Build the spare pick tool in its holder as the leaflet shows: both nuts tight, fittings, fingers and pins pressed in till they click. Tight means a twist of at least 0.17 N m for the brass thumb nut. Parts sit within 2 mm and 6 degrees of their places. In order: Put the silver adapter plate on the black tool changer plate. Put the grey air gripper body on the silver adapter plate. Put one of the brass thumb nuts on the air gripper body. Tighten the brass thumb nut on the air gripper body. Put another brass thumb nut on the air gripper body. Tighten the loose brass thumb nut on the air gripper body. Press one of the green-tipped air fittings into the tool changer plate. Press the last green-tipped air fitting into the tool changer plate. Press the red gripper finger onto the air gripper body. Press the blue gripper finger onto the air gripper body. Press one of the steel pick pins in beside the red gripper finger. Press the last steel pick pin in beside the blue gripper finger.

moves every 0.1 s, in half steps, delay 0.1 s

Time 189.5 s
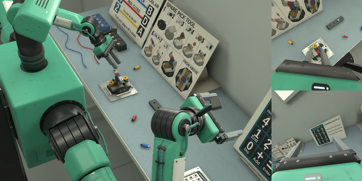C540 R557693455571540557547533418110e507748373 L479782628554582481467500406028e361713654

L577496418e601520532
L579496417e613520528
L575498415e616524521
L575498415e620526514
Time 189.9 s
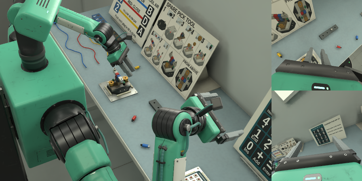C540 R557693455571540557547533418110e507748373 L494782613553582481467500406028e377717659

L576498417e622526505
L577498418e624524497
L577500418e625526487
L575504419e620526481
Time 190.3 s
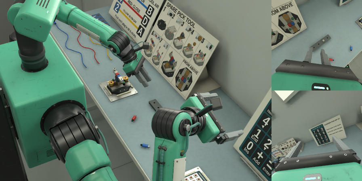C540 R557693455571540557547533418110e506748373 L513782593553583481467500406028e410723660

L562520432e599528478
L546536449e574534476
L526550470e544536480
L511558484e522534487
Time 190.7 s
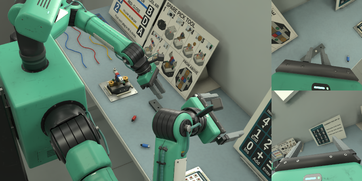C540 R557693455571540557547534418110e507748373 L524789581553583481467500406028e427730655

L502550496e508524493
L498536501
L497522502
L496510500
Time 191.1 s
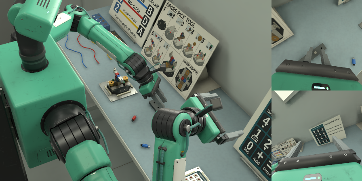C540 R557693455571540557547533418110e507748373 L525798580553582481467500406028e428734654

hold
L498500501
hold
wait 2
L498512501
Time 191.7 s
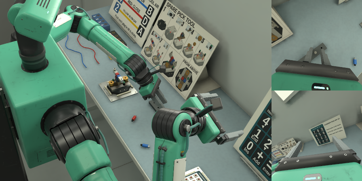C540 R557693455571540557547533418110e507748373 L525799580553582481467500406028e428735654

L501528502
L501534502
L498530501
L498522501
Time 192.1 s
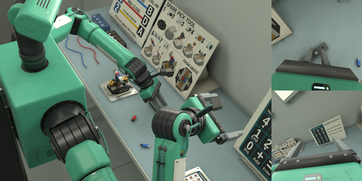C540 R557693455571540557547533418110e507748373 L525803581553582481467500406028e429737653

L498514501
hold
hold
L496498500499500498472
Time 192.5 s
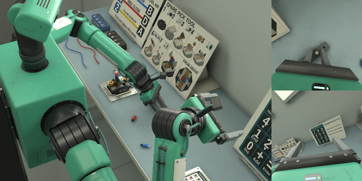C540 R557693455571540557547533418110e507748373 L526807581553582481467500406028e428739652

hold
hold
hold
hold
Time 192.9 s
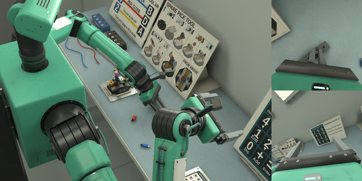C540 R557693455571540557547533418110e507748373 L525807581554582481467500406010e428740652

hold
L497484499
L497468499
L498452501e506472506
L498438501e505462509
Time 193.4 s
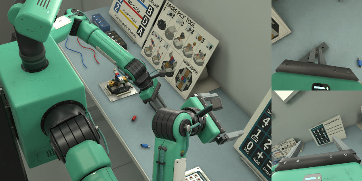C540 R557693455571540557547533418110e507748373 L525803581554582481467500406010e428738653

L495428503
L488424507
L479426515
L466432525
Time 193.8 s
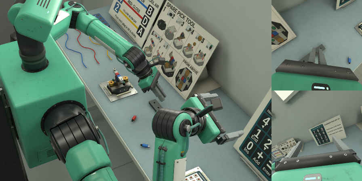C540 R557693455571540557547533418110e507748373 L523786582554582481467500406010e425728656

L447452544e434462522
L429474560e406470522
L419488568e389476518
L417498567500500500500e387480510
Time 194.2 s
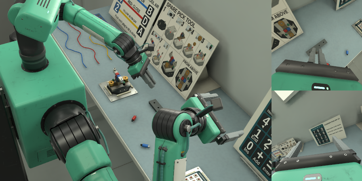C540 R557693455571540557547533418110e507748373 L510779594554582481467500406010e406722661

L418500569e383480503
L419500568e385478495
L419500568
L420502565
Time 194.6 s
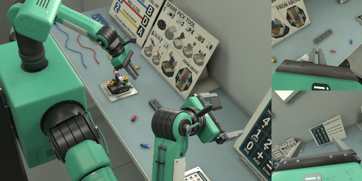C540 R557693455571540557547533418110e507748373 L493779609554582481467500406010e380717660

L433512555
L449520540
L472524524
L487522510
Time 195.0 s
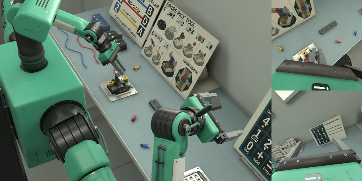C540 R557693455571540557547533418110e507748373 L482783618554582481467500406010e366715656

L497516502
L497510499
L499504498
hold
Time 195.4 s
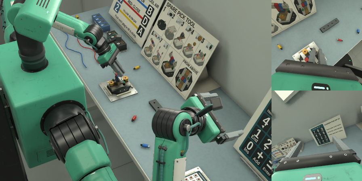C540 R557693455571540557547533418110e507748373 L481786618554582481467500406010e366715656

hold
hold
hold
hold
L497498499
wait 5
L497504499
L497508499
L497508499
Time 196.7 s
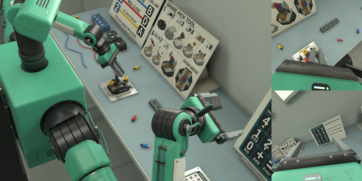C540 R557693455571540557547533418110e507748373 L481786618554582481467500406010e366715656

L497506499
L497504499
L500504500
L500506500
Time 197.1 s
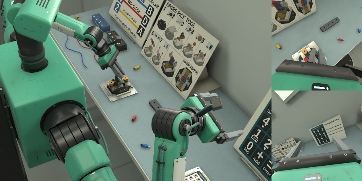C540 R557693455571540557547533418110e507748373 L481788618554582481467500406010e366716656

L497506499
hold
hold
hold
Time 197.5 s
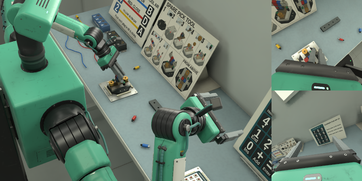C540 R557693455571540557547533418110e507748373 L481789618554582481467500406010e366716656

L499508498
L499512498
L499516498
L499518498
hold
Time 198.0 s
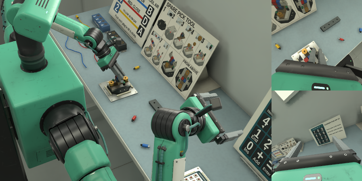C540 R557693455571540557547533418110e507748373 L481790618555582481467500406010e367716657

hold
hold
L497502499
L497496499
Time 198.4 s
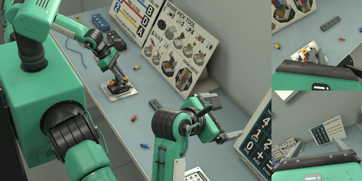C540 R557693455571540557547533418110e507748373 L481791618555582481467500406010e367716657

hold
L497496499
hold
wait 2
L497496499500500500510
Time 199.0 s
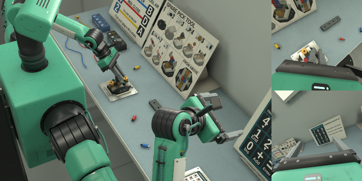C540 R557693455571540557547533418110e507748373 L481790618554582481467500406010e367716656

hold
hold
hold
hold
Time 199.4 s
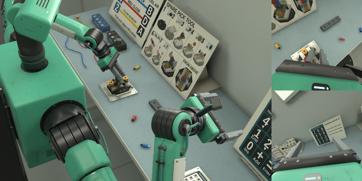C540 R557693455571540557547533418110e507748373 L481790618554582481467500406020e367716656

hold
L497484499
L497468499
L497454499
L495448499
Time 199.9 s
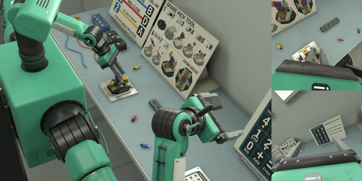C540 R557693455571540557547533418110e507748373 L481786618554582481467500406020e366715656

L480440505
L462438511
L450444514
L450456514
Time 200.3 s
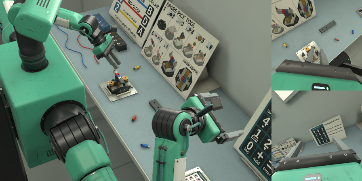C540 R557693455571540557547533418110e507748373 L475772621554582481467500405020e355711652

L462468511
L476480507
L486488504
L492492502
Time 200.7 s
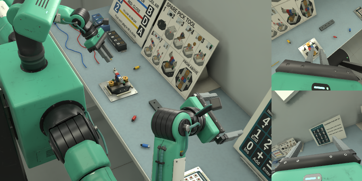C540 R557693455571540557547533418110e507748373 L469767623554582481467500405020e348709648

L494494501
hold
hold
hold
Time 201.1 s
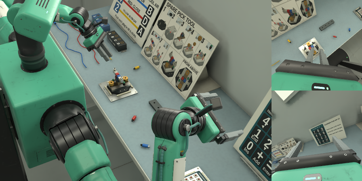C540 R557693455571540557547533418110e507748373 L468767623554582481467500405020e347709647

hold
hold
hold
hold
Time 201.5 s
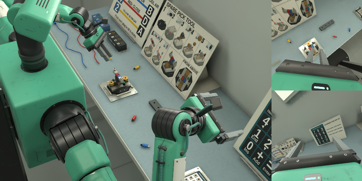C540 R557693455571540557547533418110e507748373 L468767623554582481467500405020e347709647

hold
hold
hold
hold
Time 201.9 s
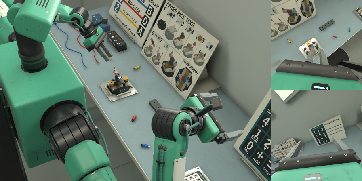C540 R557693455571540557547533418110e507748373 L468767623554582481467500405020e347709647

done
